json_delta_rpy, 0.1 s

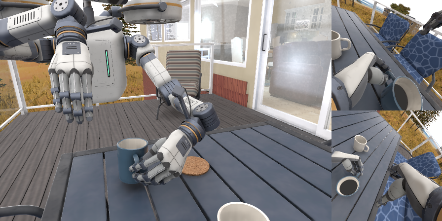R 531 -22 951, 0 0 -100, 100 0 0, 96, tips 15 -12 123, 21 106 124, 4 106 125, -13 107 122, -28 104 102. L 569 66 803, -27 -82 -51, -95 32 0, 0, tips 15 -38 124, 21 -50 124, 4 -56 126, -13 -53 123, -28 -51 109. Camera 997 12 1078, -91 28 -31, 30 95 -3

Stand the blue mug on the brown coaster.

{}
